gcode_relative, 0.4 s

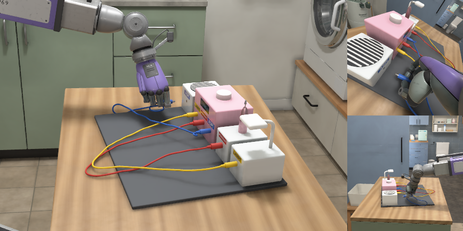R 664 -103 40, 20 22 -95, 21 -96 -18, 0, tips 18 37 104, 19 59 104, 7 33 70, -8 28 64, -17 31 56. Base. Camera 541 -1441 675, 10 89 -44, 99 -9 4

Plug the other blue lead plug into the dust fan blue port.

G91 G1 X3.7 Y2.0 Z-0.6 A0.0 B0.0 C-1.0 S0.0
